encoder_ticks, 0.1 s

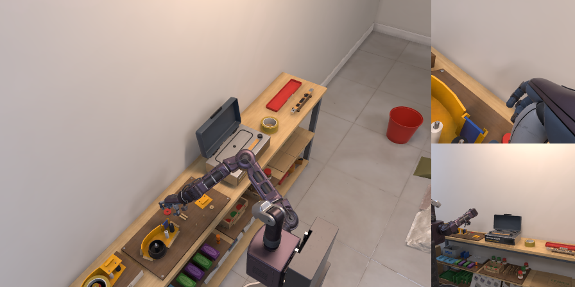R joints 118 25 -120 102 65 -39 90, 567 25 893, 9 31 -95, 97 17 15, 32, tips 13 8 93, 13 69 91, 6 36 62, -8 33 55, -18 32 50. Torso joints 489. Base. Camera -229 707 2390, 41 -56 -72, -82 -57 -3
3391,2338,686,3208,2793,1609,3071,32,13,8,93,13,69,91,6,36,62,-8,33,55,-18,32,50,489,0,0,2048

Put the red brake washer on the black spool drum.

3384,2344,665,3115,3034,1718,2658,31,12,9,91,13,70,91,6,37,61,-8,34,55,-18,32,50,489,0,0,2048
